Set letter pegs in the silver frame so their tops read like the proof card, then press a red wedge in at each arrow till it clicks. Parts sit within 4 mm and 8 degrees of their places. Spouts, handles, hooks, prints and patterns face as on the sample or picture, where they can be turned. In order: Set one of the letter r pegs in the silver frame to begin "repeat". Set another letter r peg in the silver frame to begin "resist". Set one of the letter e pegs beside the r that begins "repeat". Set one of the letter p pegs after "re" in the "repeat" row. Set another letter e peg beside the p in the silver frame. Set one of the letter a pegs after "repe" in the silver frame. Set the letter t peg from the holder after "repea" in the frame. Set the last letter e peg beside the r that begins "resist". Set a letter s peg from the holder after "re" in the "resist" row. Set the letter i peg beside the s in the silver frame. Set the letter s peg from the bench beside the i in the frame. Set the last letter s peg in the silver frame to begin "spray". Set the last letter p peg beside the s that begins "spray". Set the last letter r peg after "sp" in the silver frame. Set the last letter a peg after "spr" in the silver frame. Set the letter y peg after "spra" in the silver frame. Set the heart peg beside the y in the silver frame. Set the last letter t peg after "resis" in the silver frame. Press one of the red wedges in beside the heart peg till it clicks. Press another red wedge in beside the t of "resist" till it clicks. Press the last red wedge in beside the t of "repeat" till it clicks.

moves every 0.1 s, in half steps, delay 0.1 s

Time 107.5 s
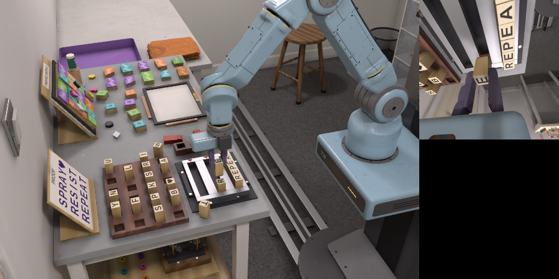C536 R505687475502600493596500526020e561584502

R498510501
R498520501
R500532502500498502500
R500540500
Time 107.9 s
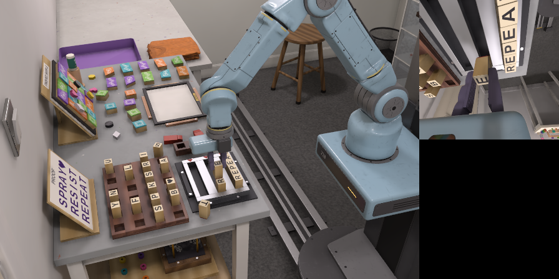C536 R504690475502600493596500526020e560585501

R500540500500500500500
R499534498
R501522496
R502512492500500500510
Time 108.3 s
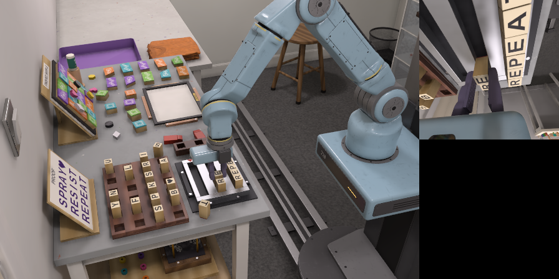C536 R504698475502600493596500527020e556589500

R503506495500500500508
hold
hold
hold
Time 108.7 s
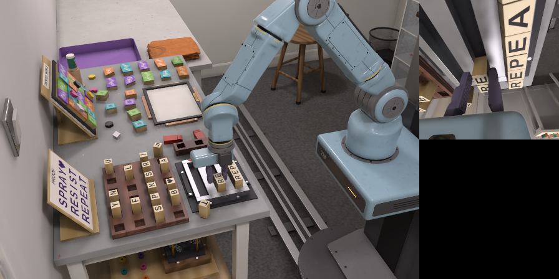C536 R505700474502600493596500527029e555589500

hold
R502486500
R502472500
R496458501
R481452501
